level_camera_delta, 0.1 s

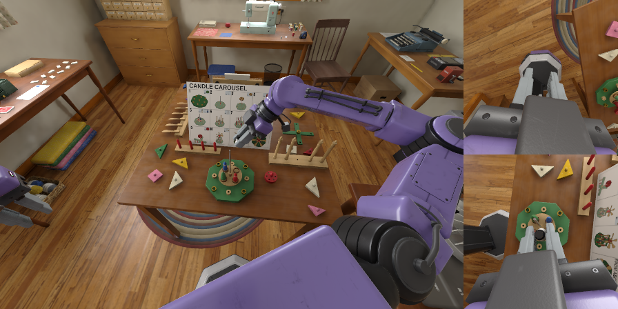R 24 418 385, -58 81 -9, -17 -2 99, 20. L -441 373 124, 0 100 0, 61 0 80, 27. Base. Camera 1425, 0 79 62, 100 0 0

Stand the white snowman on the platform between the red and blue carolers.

R497502504499500500491 L497502504499500500500 B501500500
